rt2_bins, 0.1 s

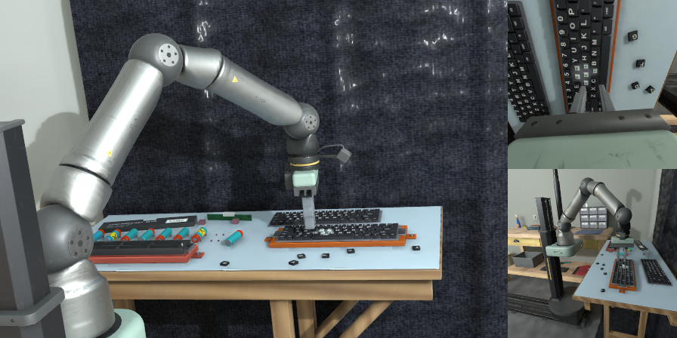R 535 -324 47, 0 0 -100, -99 -11 0, 23. Camera -1032 -644 548, 94 26 -23, 24 -96 -10

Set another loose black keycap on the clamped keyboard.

0 111 128 128 128 128 143 183
